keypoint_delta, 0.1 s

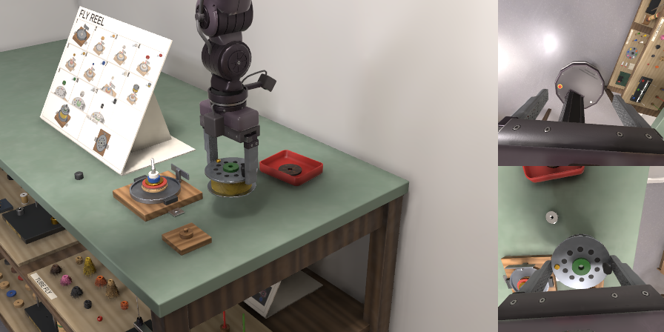R -41 529 1038, 1 100 0, 67 -1 -74, 97. L -657 432 771, 0 100 0, 64 0 77, 110. Base. Camera 623, -1 45 89, 100 2 0

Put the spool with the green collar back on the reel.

R474461510510501486487501511 L499500500501500500501501500
